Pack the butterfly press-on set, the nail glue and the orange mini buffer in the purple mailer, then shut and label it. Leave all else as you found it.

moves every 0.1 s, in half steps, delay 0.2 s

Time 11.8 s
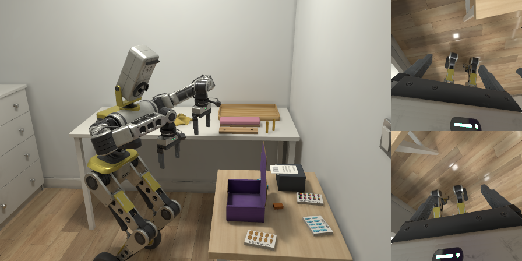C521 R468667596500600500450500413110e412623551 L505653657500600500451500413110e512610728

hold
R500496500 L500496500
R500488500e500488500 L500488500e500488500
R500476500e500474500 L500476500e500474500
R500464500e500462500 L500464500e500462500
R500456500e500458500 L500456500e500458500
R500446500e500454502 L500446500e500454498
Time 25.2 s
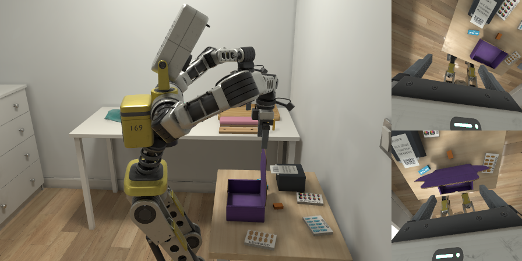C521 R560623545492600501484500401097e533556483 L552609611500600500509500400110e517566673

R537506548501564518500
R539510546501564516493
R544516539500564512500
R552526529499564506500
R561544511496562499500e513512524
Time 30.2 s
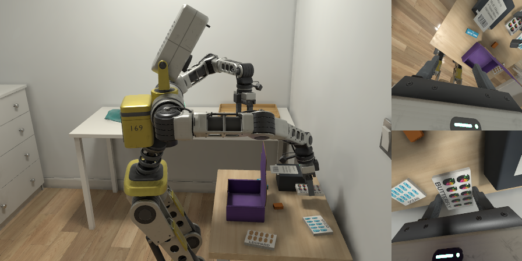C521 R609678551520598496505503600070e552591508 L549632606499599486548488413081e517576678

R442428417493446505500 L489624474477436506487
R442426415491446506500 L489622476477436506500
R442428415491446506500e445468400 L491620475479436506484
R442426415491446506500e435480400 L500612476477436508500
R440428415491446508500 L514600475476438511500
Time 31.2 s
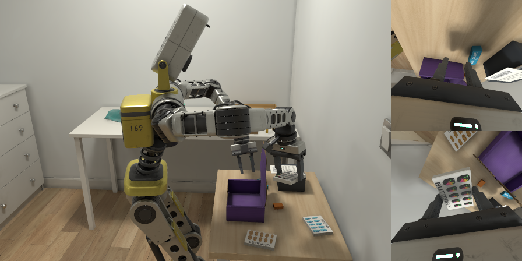C521 R572642511513599498426511566070e520574457 L559681593513585450599491511040e518607678

R374498503498500513500e449514467 L540528495489488508500
R382518524502494510500e467522478 L514524497494496503500
R398538543506484509500e492524489 L506508499
R441562566511468506500
R485578586514456501500
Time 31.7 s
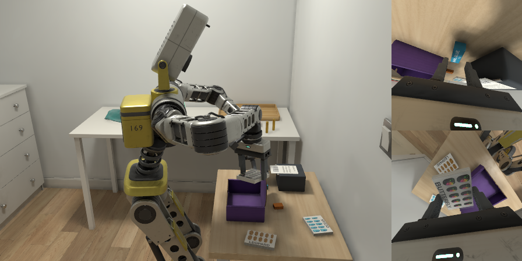C521 R541643514505600500420504560070e509580449 L569685591513581442598500522040e520612675

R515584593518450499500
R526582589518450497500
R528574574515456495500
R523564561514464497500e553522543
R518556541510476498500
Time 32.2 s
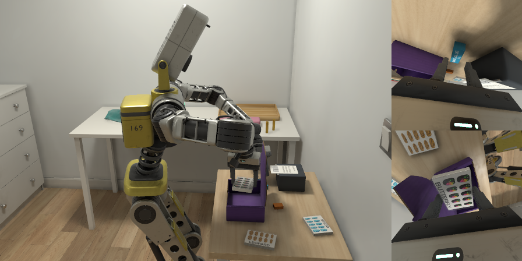C521 R543664536503599515403500523070e528583461 L569685591513581443598500522040e521612675

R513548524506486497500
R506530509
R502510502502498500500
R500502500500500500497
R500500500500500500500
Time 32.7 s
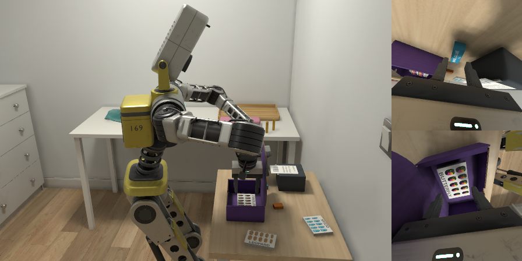C521 R545674542502598521401500510067e534588467 L569685591513581443598500522040e521612675

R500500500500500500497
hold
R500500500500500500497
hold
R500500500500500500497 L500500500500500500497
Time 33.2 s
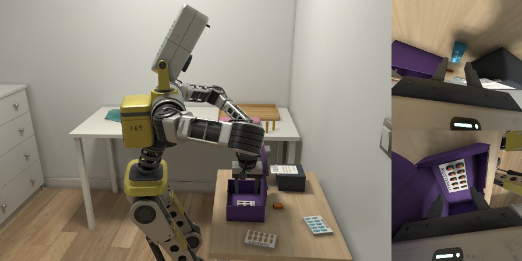C521 R545674542502598521401500510058e534588467 L569685591513581443598500522040e520612675

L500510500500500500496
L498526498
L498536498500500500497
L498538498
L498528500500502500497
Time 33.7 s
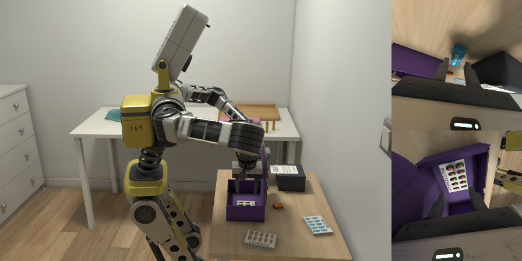C521 R545674542502598521401500510055e534588467 L569689591513581443598500522033e521615673

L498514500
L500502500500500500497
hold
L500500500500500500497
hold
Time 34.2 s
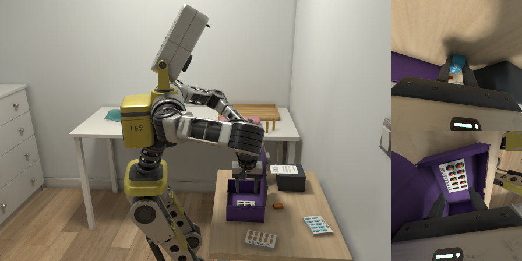C521 R545674542502598521401500510055e534588467 L569693591512581442598500521027e521617673

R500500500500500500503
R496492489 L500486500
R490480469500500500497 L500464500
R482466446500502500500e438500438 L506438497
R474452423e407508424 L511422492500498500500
